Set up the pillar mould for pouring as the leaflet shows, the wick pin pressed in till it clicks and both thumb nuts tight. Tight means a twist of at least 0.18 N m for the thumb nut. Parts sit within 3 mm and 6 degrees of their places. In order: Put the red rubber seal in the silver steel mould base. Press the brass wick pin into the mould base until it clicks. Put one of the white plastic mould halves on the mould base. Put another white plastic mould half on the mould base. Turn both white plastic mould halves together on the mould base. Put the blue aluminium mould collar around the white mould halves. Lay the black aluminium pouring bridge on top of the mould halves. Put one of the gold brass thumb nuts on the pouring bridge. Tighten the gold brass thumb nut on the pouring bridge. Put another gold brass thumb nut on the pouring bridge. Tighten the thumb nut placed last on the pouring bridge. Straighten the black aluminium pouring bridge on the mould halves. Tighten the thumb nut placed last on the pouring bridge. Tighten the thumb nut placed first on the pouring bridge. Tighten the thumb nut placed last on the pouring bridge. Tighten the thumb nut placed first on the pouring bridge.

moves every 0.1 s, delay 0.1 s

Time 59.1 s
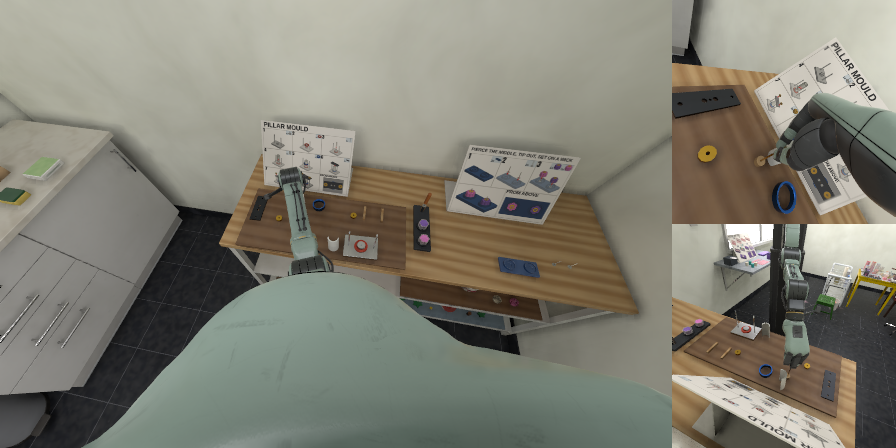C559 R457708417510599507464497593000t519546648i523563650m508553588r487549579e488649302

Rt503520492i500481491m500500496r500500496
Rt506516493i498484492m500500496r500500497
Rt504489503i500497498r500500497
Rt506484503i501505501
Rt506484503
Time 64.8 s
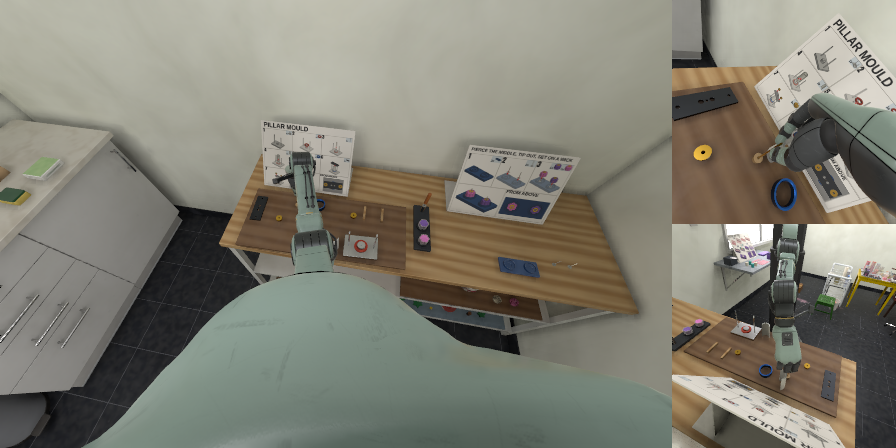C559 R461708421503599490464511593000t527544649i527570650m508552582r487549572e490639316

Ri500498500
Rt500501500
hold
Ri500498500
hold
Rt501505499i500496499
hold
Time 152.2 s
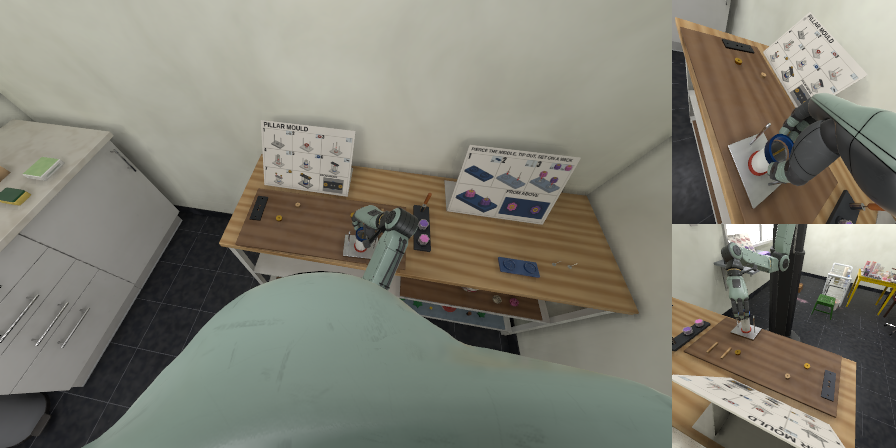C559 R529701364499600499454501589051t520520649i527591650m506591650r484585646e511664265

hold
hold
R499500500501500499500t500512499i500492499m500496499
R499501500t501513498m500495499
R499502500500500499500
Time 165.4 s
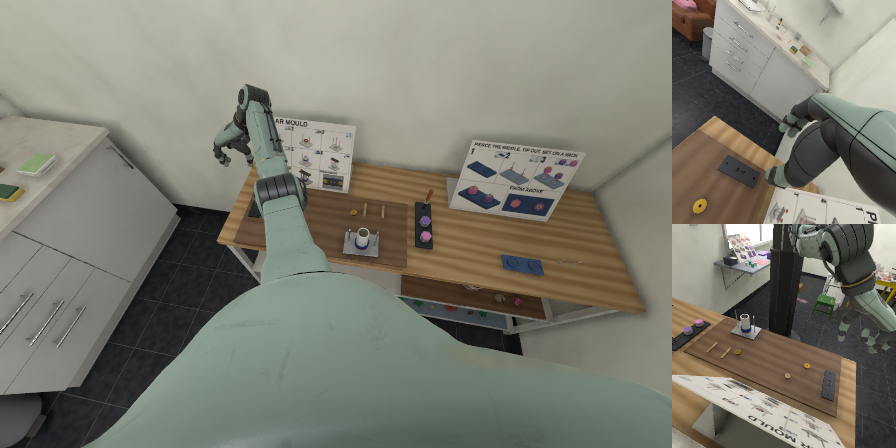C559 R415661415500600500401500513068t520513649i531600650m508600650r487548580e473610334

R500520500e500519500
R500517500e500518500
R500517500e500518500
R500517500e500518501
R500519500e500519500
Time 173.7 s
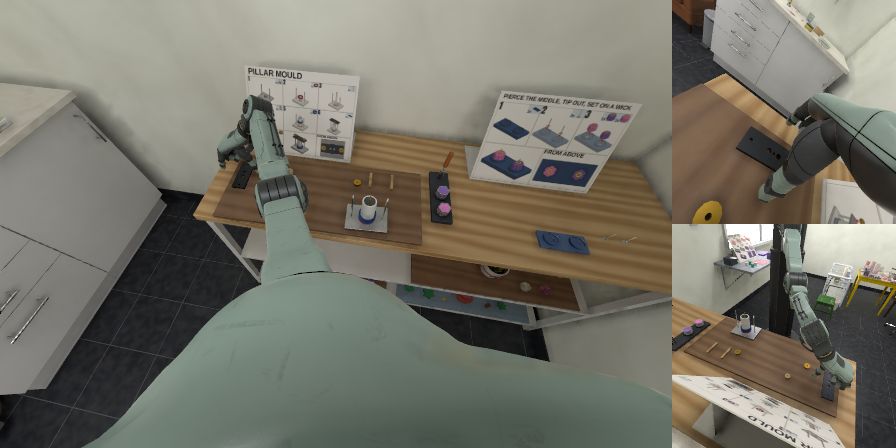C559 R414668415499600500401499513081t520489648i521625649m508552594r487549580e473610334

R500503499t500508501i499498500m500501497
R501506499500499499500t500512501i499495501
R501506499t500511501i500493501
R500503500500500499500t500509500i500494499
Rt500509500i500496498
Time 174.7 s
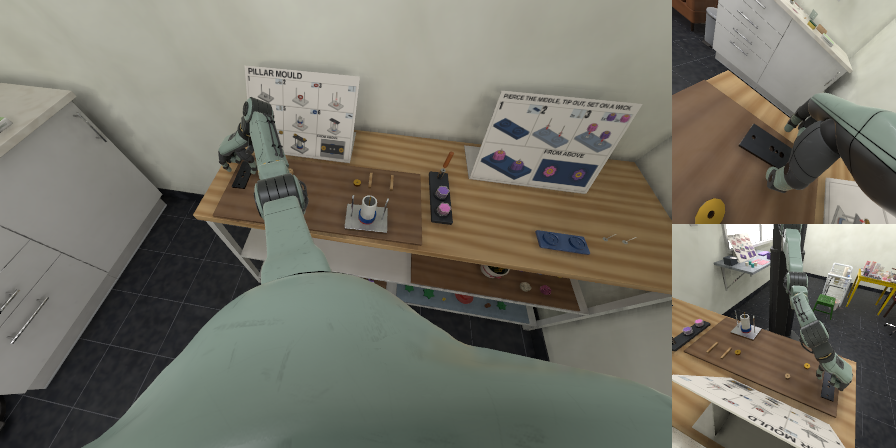C559 R415670414500600500401500512046t520514645i520606650m508553590r487549580e473610334

Ri500494492
Ri501497492
Ri501497494
hold
hold
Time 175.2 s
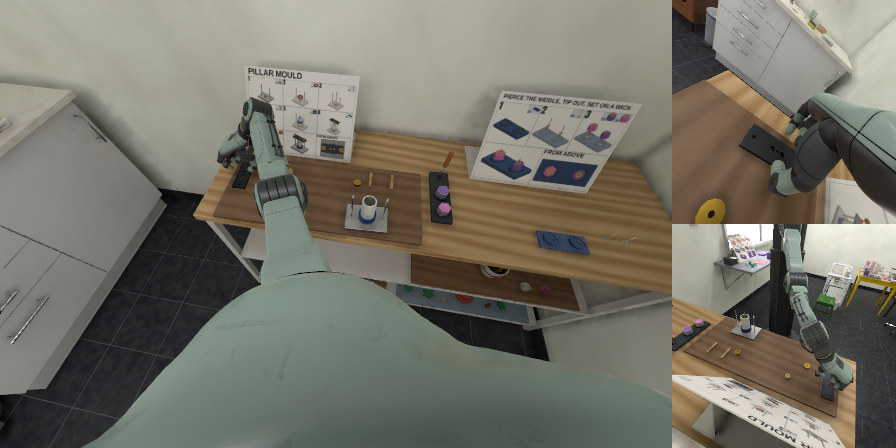C559 R415670414500600500401500512034t521520634i521593637m508553590r487549580e473610334

hold
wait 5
Re500505500
R500499500e500509500
Re500511500
Re500512500
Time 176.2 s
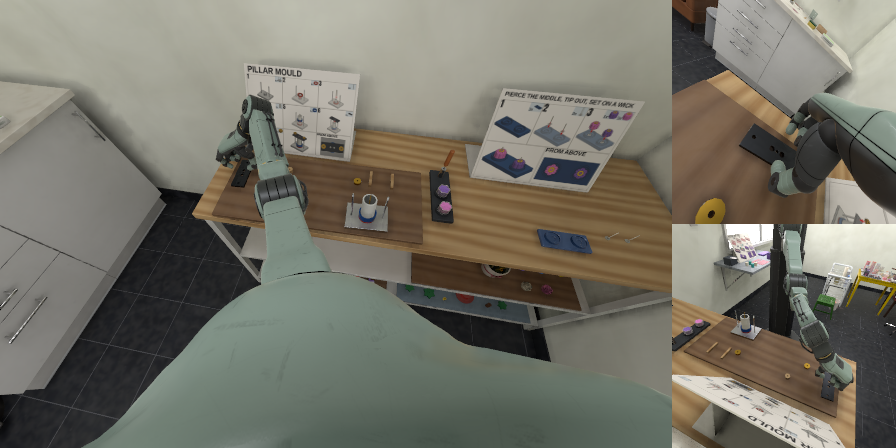C559 R415667414500600500401500512034t521520634i521592635m508553590r487549580e473610334

Re500514500
Re500515501
Re500516501
R500500500500500500500e499516502
Re499515502
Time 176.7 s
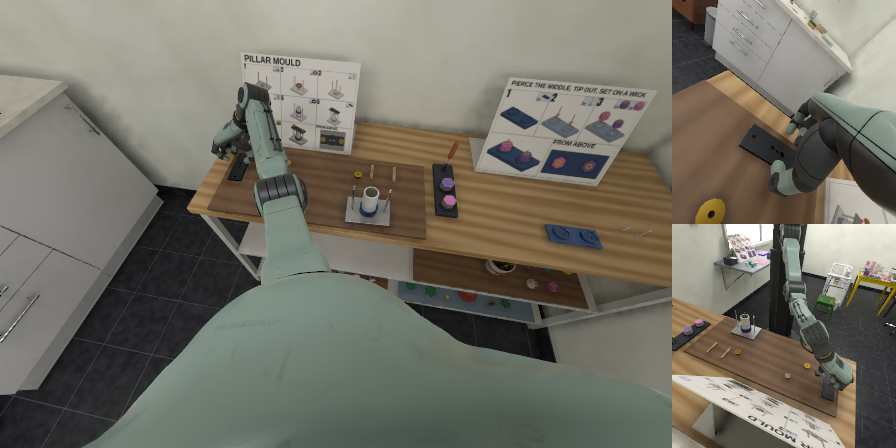C559 R415658414500600500401500512034t521520634i521592635m508553590r487549580e473609334

Re499513502
Re499512503
Re499510503
Re499508502
R500501500e500506502
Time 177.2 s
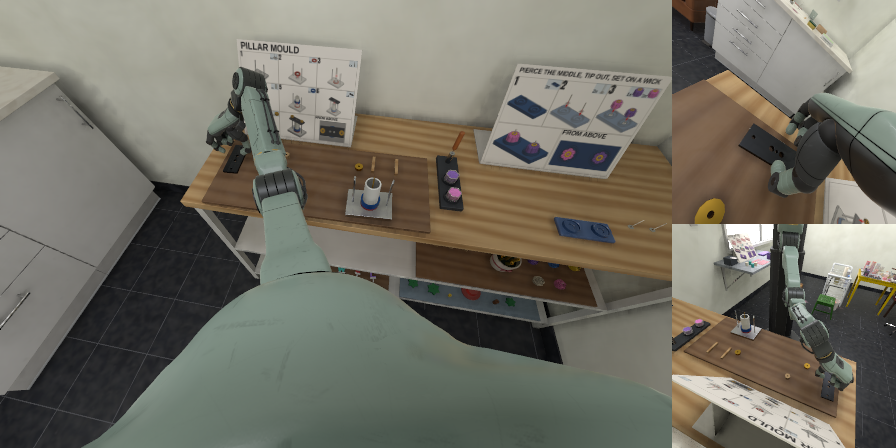C559 R415649414500600500401500512034t521520634i521592635m508553590r487549580e473607335

hold
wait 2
R500500500
hold
hold
Ri500501501
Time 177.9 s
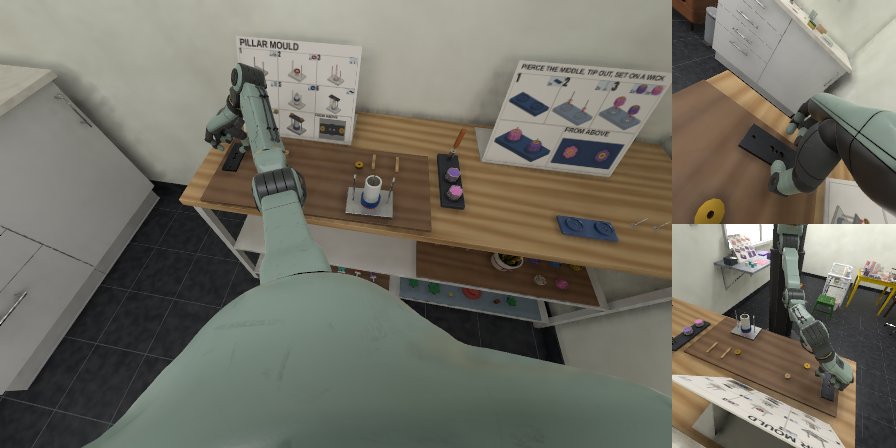C559 R415647414500600500401500512034t521520634i521592635m508553590r487549580e473607336

Rt501496504i500506506m500500507
Rt504487512i502517513m499505528
Rt497477514i507529512m499533552
Rt493474508i506526505m500560548
Rt500482501i507508501m502559527
Rt501493499i505502500m502535507
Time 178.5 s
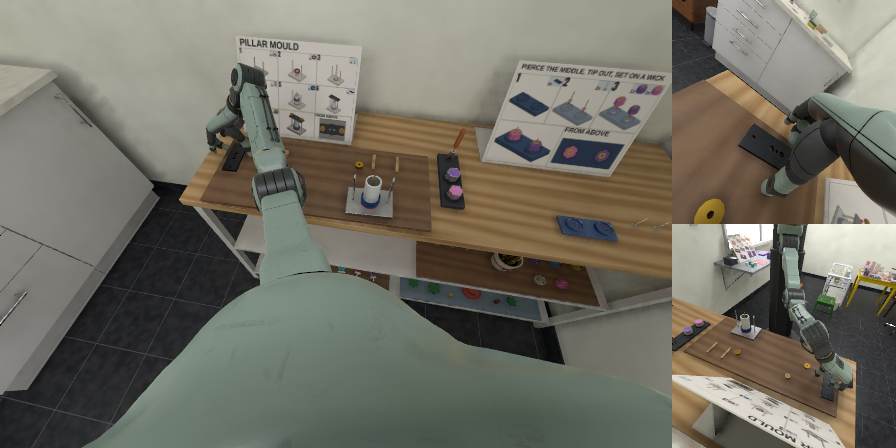C559 R415647414500600500401500512100t517493649i527625649m507597648r487549580e473607336

Rt502497499m501517500
Rt499498500m500510500
Rm500506500
hold
hold
hold
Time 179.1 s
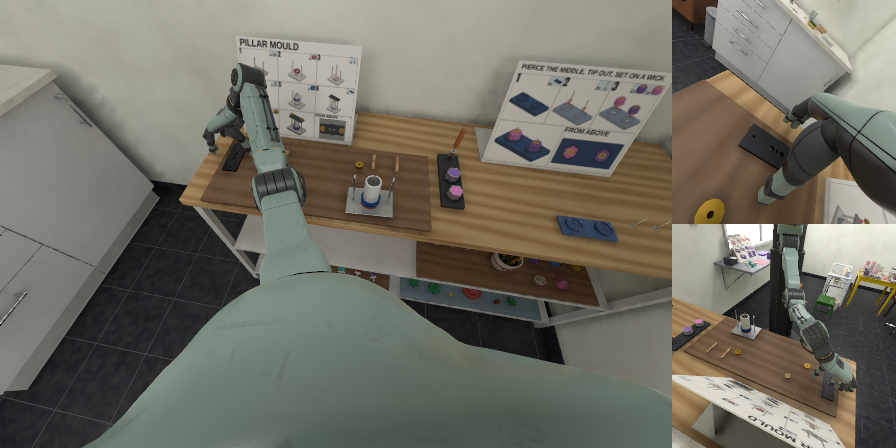C559 R415647414500600500401500512115t519487647i531625649m508625650r487549580e473607336

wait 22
R499501500t500507501i500495501m500497500
Rt500511501i500491501m500494500
R499502500t500512501i500489500m500491500
R500503500t500511500i500490500m500490500
R500504500t500511500i500491500m500490500
R500504500t500511500i500490500m500489500
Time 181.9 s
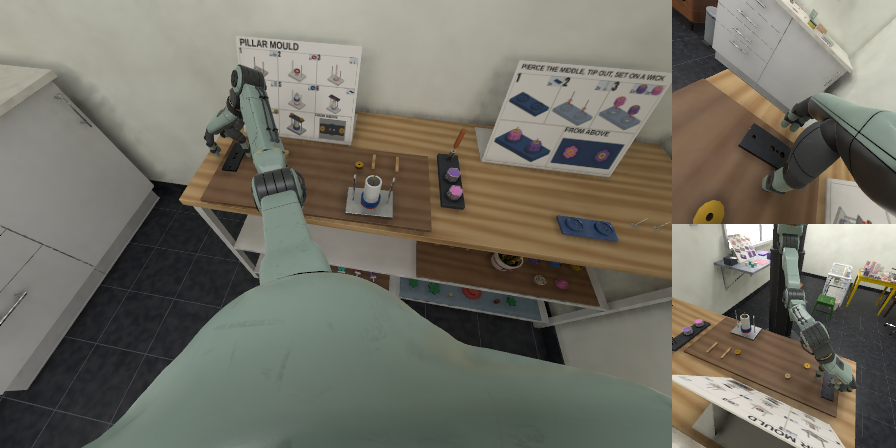C559 R414649414500600500401500512091t520503649i531611650m508614650r487549580e472607336

R500504500t500511500i500490500m500489500
R500505500t500505500i500489500m500489500
R500504500t500503500i500495500m500495500
R499503500t500503500i500496500m500495500
R497502501t500501500i500499500m500499500
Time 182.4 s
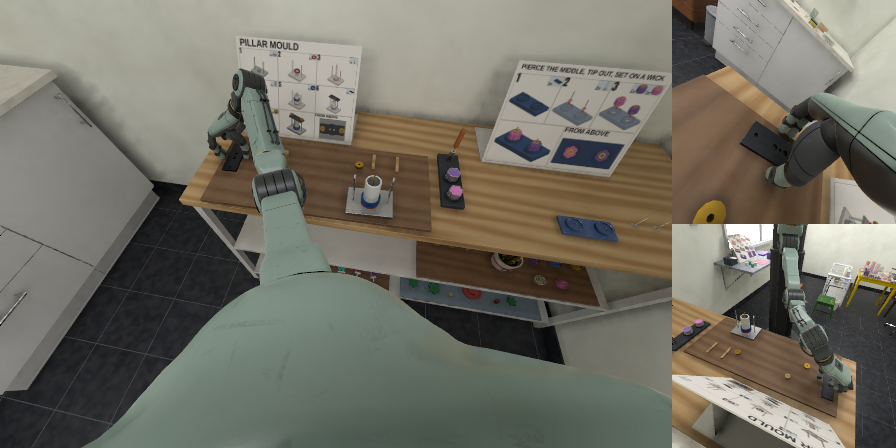C559 R414651414500600500401500512066t520514649i531597650m508600650r487549580e472607335

R496502501t500506500i499496500m500496500r500500498
R495501500t500501500i500499500m500498500r500500499
R494501500t500504500i500498500m500498500
R494501501500500499500t500508499i500496499m500496499r500500497
R493502501500500497500t500508499
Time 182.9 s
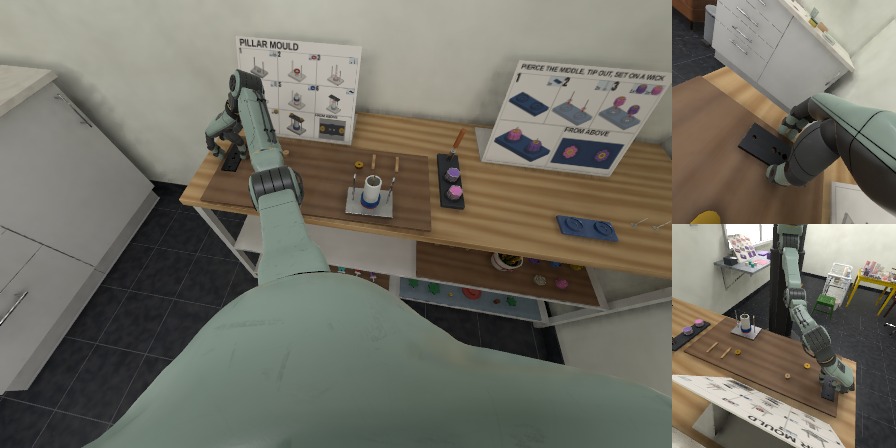C559 R412651415501600500401501512059t519516649i531594650m508595650r487549579e471606336

R493502500500500496500t500499500i500503500m500501500r500500502
R494503500499500495500
R494503500499500495500t500495501r500500503
R495502501500500495500t501497500
R496502501500500495500t501498500
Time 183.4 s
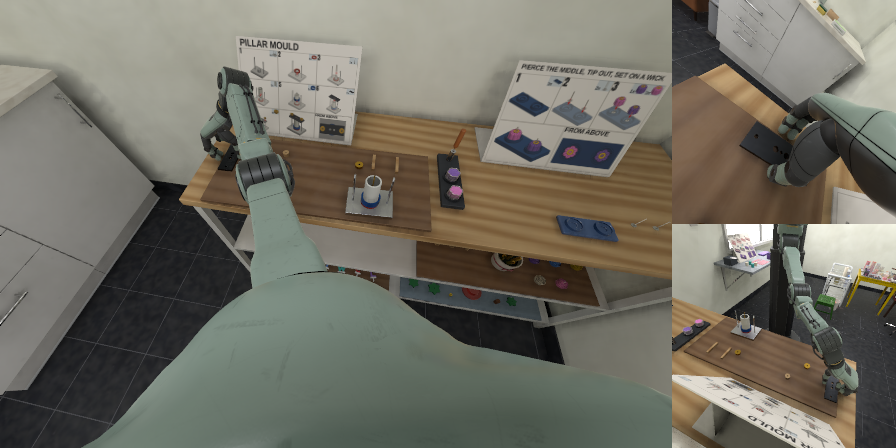C559 R409653415509600498401510512061t519516649i531596650m508595649r487549580e467598337

R497501501500500496500
R498500501
Rt500501500
R500500500500500500500t500502500
hold
Rt500502500
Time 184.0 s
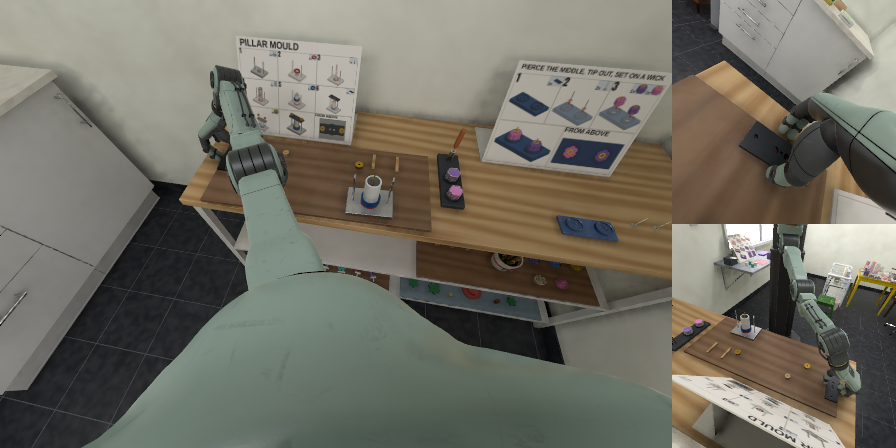C559 R408653415514599498402514512062t520515649i531596650m508595649r487549580e464593338

Rt500502500
Rt500502500
R498500500t500502500
R497500501t500502500
R497499501500500501500
R497499500t500502500
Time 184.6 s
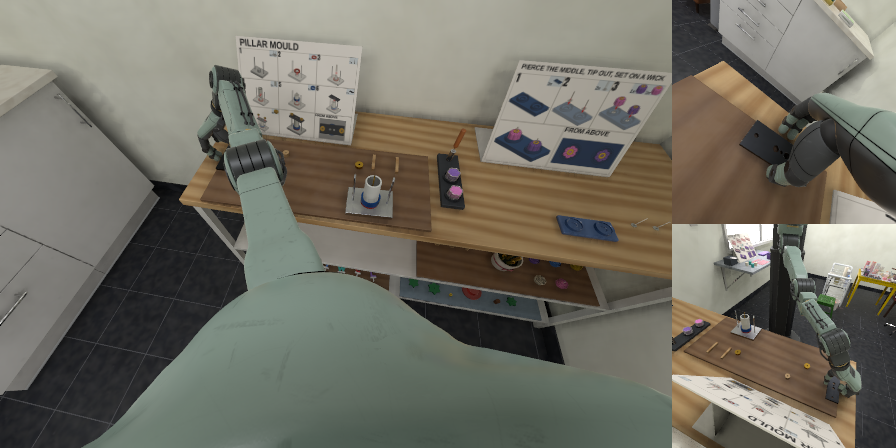C559 R407653415514599498402514512060t520516649i531596650m508595649r487549580e464591338

hold
hold
hold
Rt499500500i500497500m500497500
Ri500493500m500493500
Ri500490500m500491500
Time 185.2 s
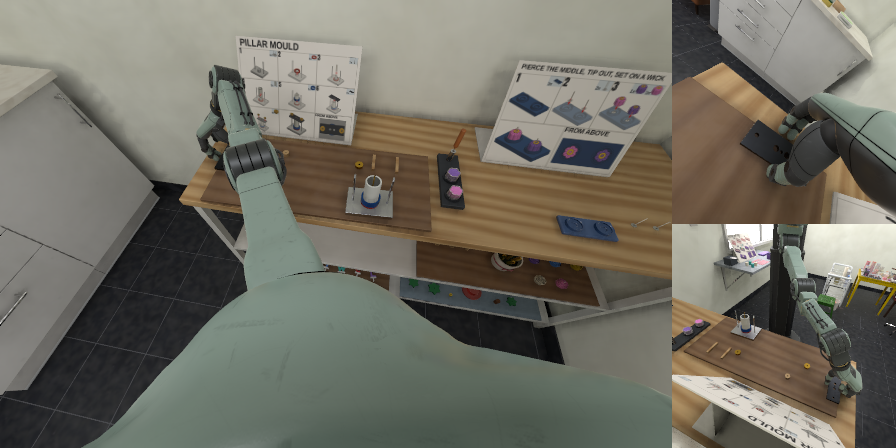C559 R407653415513599498402514512058t520517649i531594650m508594649r487549580e463591338

Rt500502500i500501500m500501500
Rt500507500i500502500m500502500r500500498
Rt501513498i500500499m500500499r500500496
Rt501515498i499495499m500495499
Rr500500496
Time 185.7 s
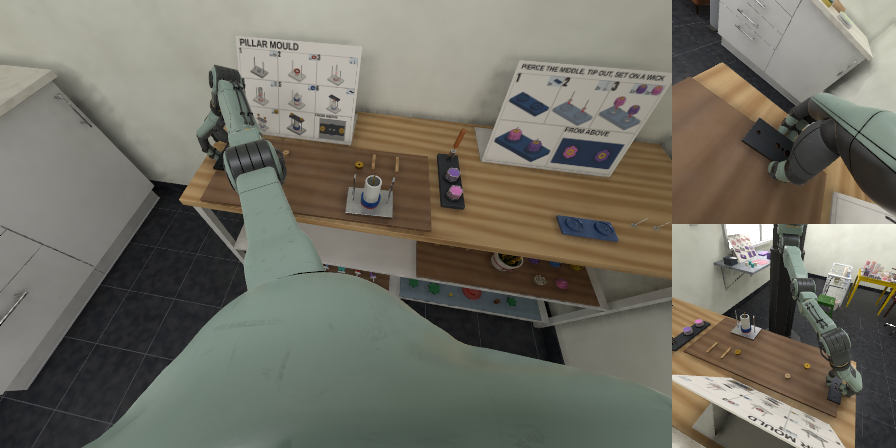C559 R407653415513599498402514512047t520524648i531590649m508590649r487549577e463591338

Rt501513498i499491499m500492499r500500497
Rr500500497
Ri500491499r500501497
Rr500501497
Rt500514498r500501497
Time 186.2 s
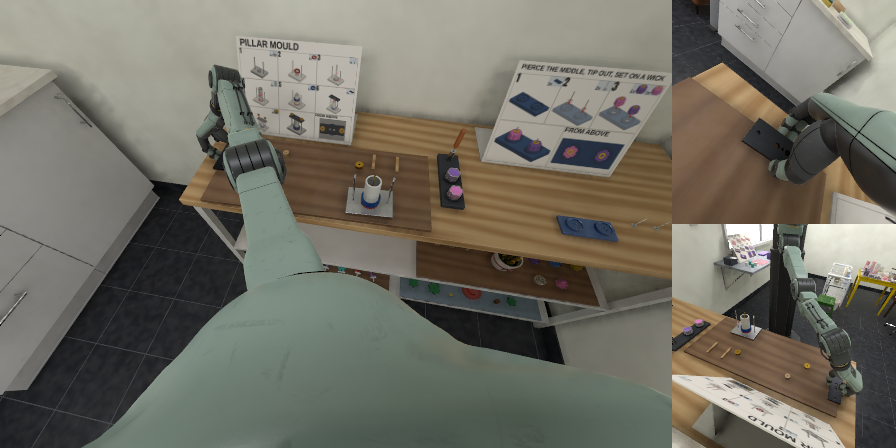C559 R407653415514599498402514512045t520524648i531589650m508588649r487549572e463591338

Rr500501497
hold
Rr500501498
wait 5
R500500500
R500498500
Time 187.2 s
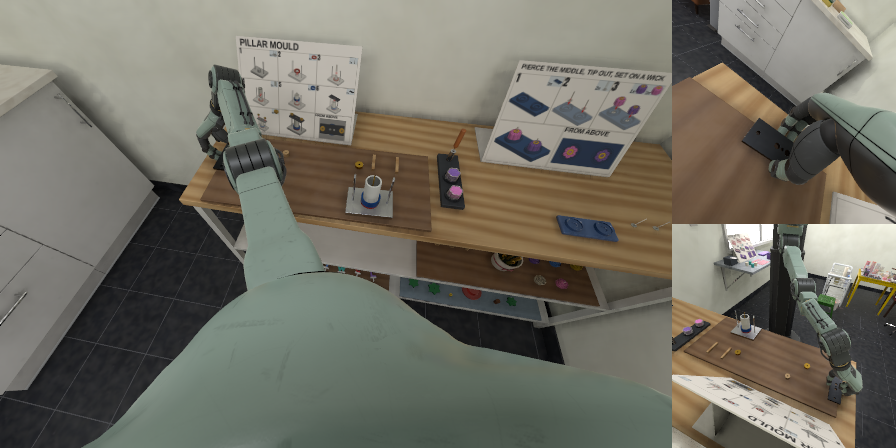C559 R407653415514599498402514512045t519524648i531589650m508588650r487551568e463591338

R500496500
R500495500
R500496500t501512498i499492499m500493499r500501500
R500496501t502511498i499493499m500493499
R500494501t502512498i499493499
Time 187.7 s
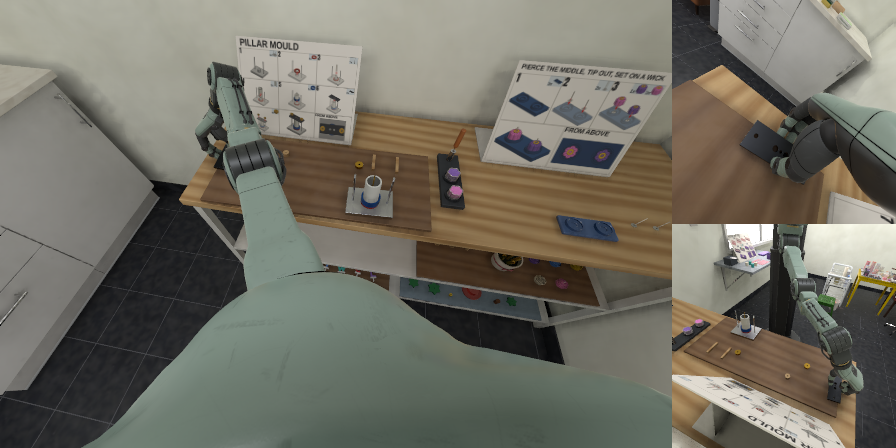C559 R407651415514599498402514512036t519530648i531585649m508585649r487552568e463591338

R500495500t502513497i500493499m500493498
Rt501512498m500494499
R500499500t501510498i500495499m500496499
R500499500t501508499i499496500
Rt501505499i499498500m499498500
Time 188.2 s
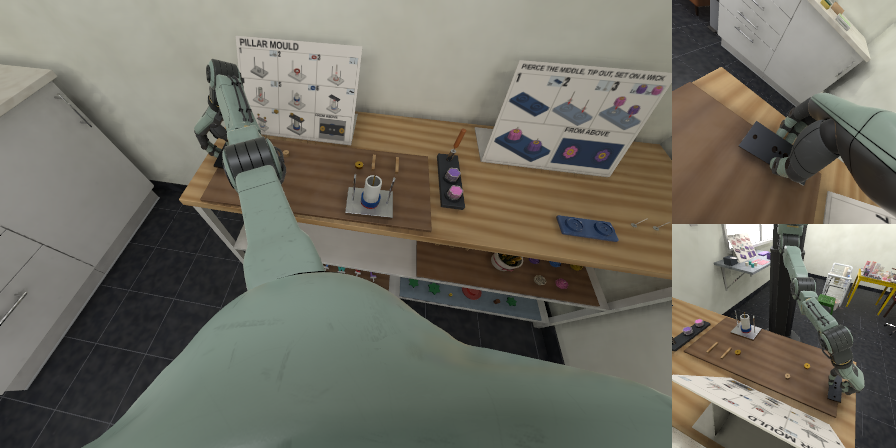C559 R407649415513599498402514512035t519529649i531583650m509583649r487552568e463590339

Rt499491500i500499500m500500501
Rt498487500i500500499m501500500
Rt498487500
Rt498488499m500500499
Rt499493500
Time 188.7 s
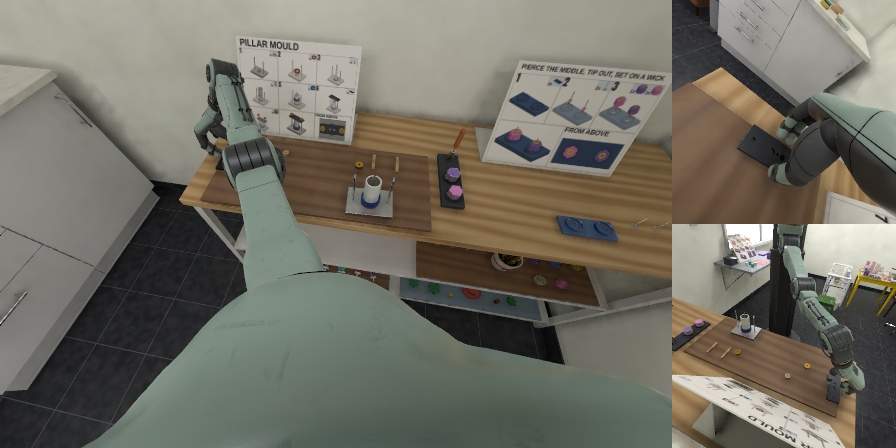C559 R407649416513599498402514512048t517516649i531583649m509583650r487552568e463590339

hold
hold
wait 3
R500501500
R500502500
R500503500
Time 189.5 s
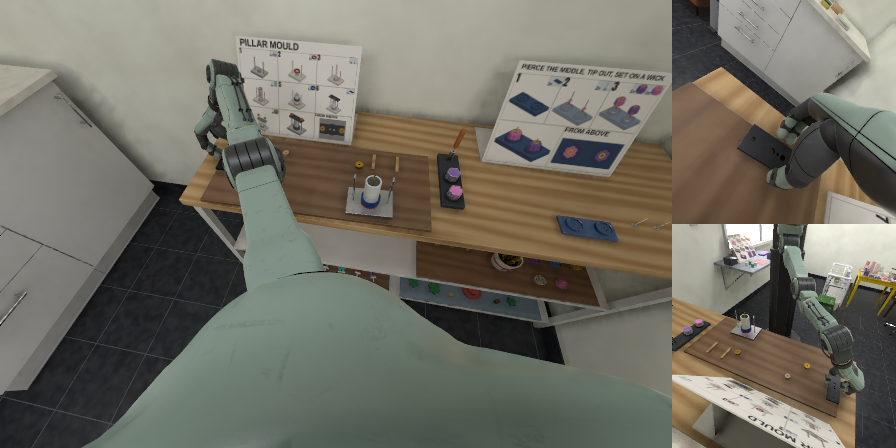C559 R407650416513599498402514512054t516510649i531583649m509583649r487552568e463590339

R500504500
R500505500
R501505500
R501504500
R500503500
